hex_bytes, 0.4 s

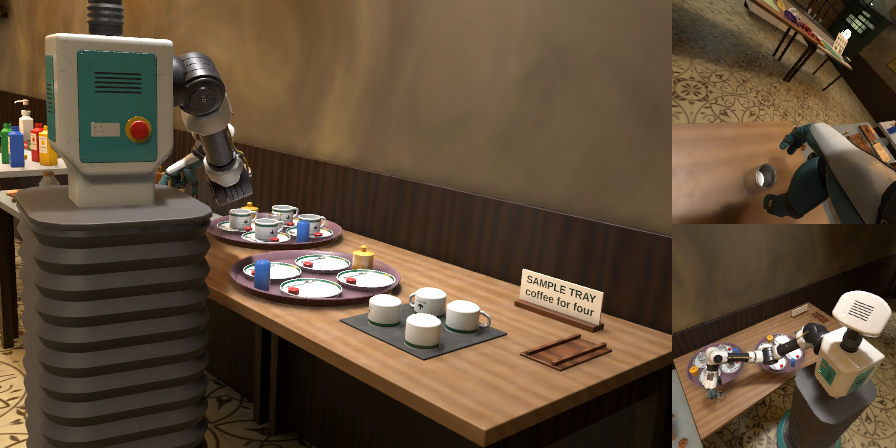R -419 406 2032, 0 100 0, -100 0 8, 66, tips 15 6 124, 24 87 126, 7 87 125, -10 40 66, -21 40 59. Base. Camera 1320, 1 22 98, 100 -5 0

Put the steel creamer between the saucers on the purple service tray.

7EE7F8A877FC80081B5687FF8358008007DF8008007D9800800800800800800800800800800
